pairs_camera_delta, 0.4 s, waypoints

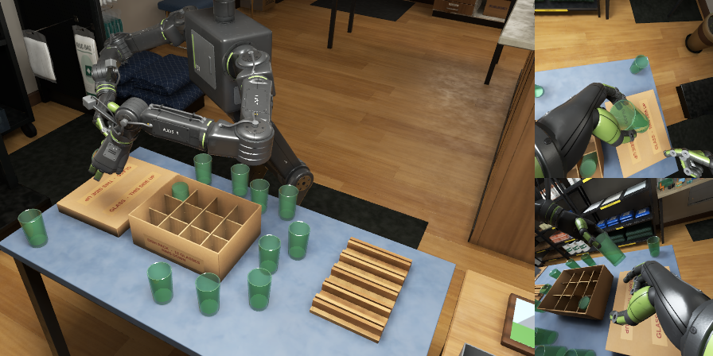R -438 -139 1444, 69 72 2, -57 57 -59, 43, tips 15 7 124, 15 86 125, 6 43 74, -10 40 66, -22 40 59. L -439 -49 1281, -33 9 94, 42 -88 23, 49, tips 15 -14 124, 24 -78 125, 6 -77 125, -10 -42 56, -22 -41 51. Base. Camera 981, 3 -80 -60

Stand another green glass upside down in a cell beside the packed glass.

R: position x=-71 y=-54 z=+21 rotation rx=-1.9 ry=+29.5 rz=-7.7 grip=-1 thumb thumb_x=+0 thumb_y=+0 thumb_z=+0 index index_x=+0 index_y=-1 index_z=+0 middle middle_x=+0 middle_y=+0 middle_z=+0 ring ring_x=+0 ring_y=+0 ring_z=-1 little little_x=+1 little_y=-1 little_z=+0 | L: position x=-20 y=-56 z=+49 rotation rx=+19.4 ry=-7.3 rz=+3.1 grip=-15 thumb thumb_x=+4 thumb_y=-26 thumb_z=-6 index index_x=-2 index_y=+15 index_z=-2 middle middle_x=+0 middle_y=+13 middle_z=-3 ring ring_x=+0 ring_y=-1 ring_z=-1 little little_x=+0 little_y=+0 little_z=+0 | base forward=+0 left=+0 turn_left=+0.0
